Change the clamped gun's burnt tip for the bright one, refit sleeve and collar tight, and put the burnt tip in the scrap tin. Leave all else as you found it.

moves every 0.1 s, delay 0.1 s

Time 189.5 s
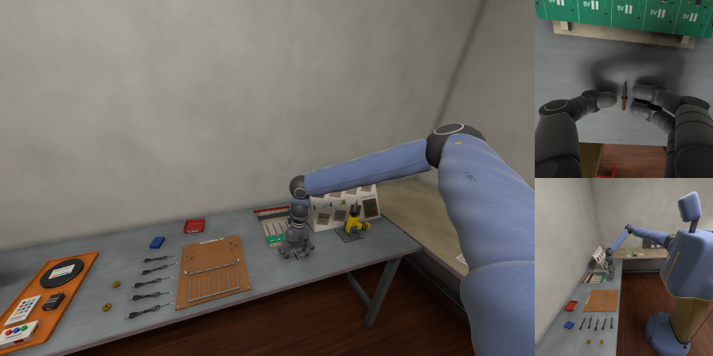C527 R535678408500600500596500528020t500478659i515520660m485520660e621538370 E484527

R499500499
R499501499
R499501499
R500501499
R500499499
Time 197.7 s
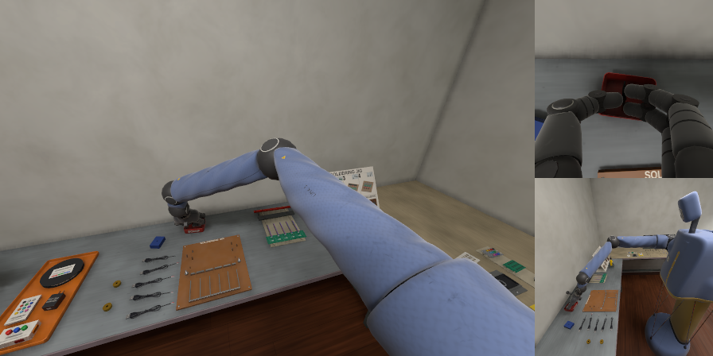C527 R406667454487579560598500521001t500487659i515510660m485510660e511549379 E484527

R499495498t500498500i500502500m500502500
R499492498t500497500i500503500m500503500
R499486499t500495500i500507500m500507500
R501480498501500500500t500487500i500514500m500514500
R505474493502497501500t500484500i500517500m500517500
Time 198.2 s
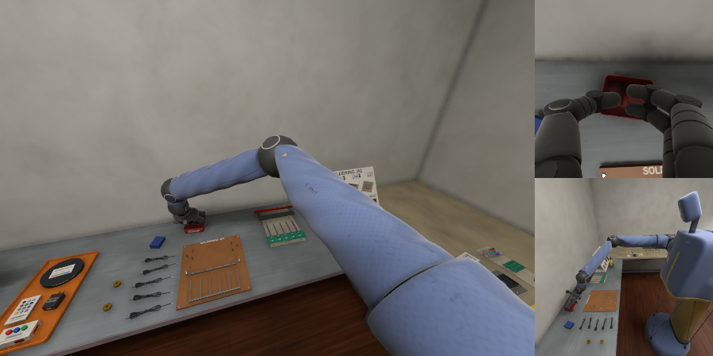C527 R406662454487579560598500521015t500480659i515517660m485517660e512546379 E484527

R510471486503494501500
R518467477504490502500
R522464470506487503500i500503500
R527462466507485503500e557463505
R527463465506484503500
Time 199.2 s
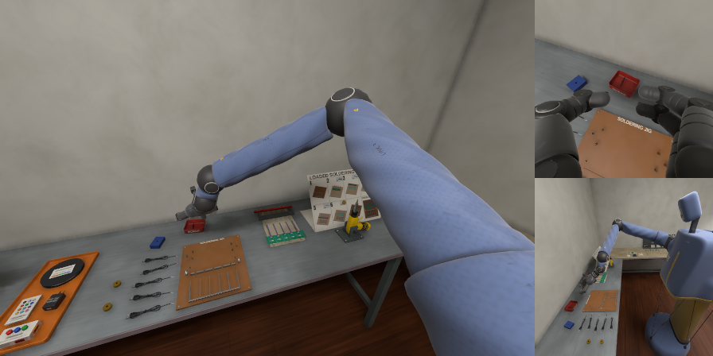C527 R424631429456564562582500558040t500467659i515530660m485530660e556517381 E484527

hold
R499499498
hold
hold
hold
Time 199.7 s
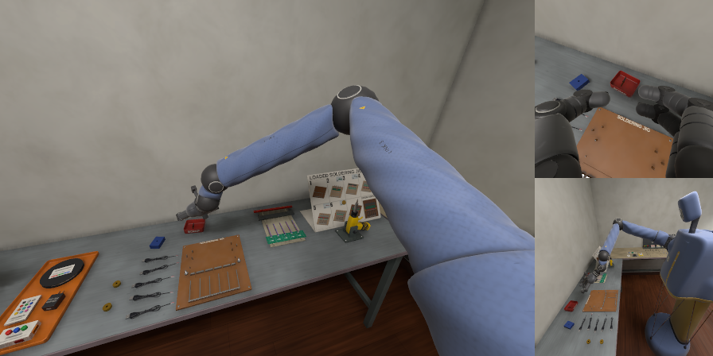C527 R425630428455564562581500559040t500467659i515530660m485530660e558517381 E484527

hold
R498499499
hold
hold
hold
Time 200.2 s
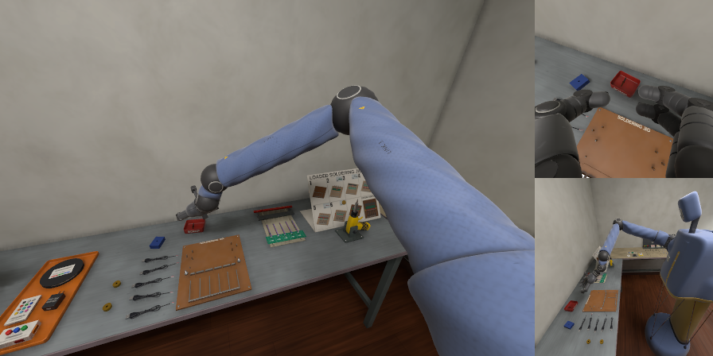C527 R424630428455564562581500559040t500467659i515530660m485530660e558517381 E484527

hold
hold
hold
hold
hold
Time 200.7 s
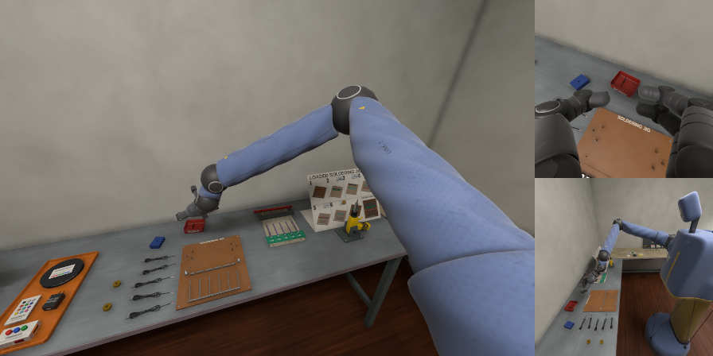C527 R424630428455564562581500559040t500467659i515530660m485530660e558517381 E484527

hold
hold
hold
hold
hold
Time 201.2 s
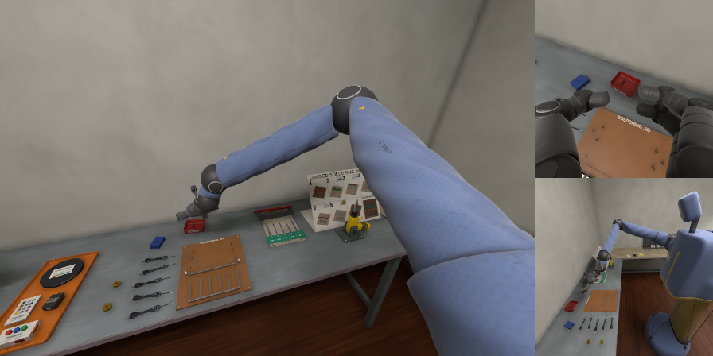C527 R424630428455564562581500559040t500467659i515530660m485530660e558517381 E484527

done
